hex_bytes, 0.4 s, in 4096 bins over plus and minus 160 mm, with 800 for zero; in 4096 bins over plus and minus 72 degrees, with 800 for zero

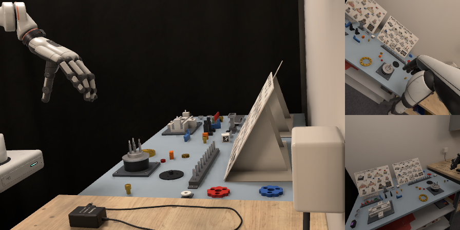R -344 153 1273, 0 100 0, 97 0 -25, 136, tips 21 -15 175, 30 148 177, 6 149 178, -18 150 173, -40 147 146. Base. Camera 424, -2 19 98, 100 9 0

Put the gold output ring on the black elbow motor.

8067FE9D6800800800000800800800800800800800800800800800800800800800800800800
